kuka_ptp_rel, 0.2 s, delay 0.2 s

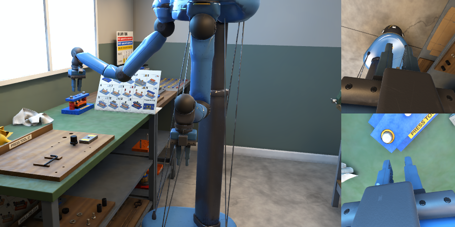R joints 40 36 80 -1 -111 33, 512 -583 1011, 7 -7 -99, -96 -28 -4, 24. L joints 51 -7 119 0 -112 9, 271 452 897, 0 0 -100, 87 -50 0, 21. Torso joints 733. Base. Camera 784 1491 1376, -39 -89 -24, -92 40 2

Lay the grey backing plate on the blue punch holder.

R: PTP_REL {A1 -4.58, A2 -4.77, A3 6.84, A4 0.14, A5 -0.30, A6 9.22}
R: GRIP(64.5)
L: PTP_REL {A1 -0.01, A2 0.06, A3 -0.11, A4 0.00, A5 0.02, A6 0.01}
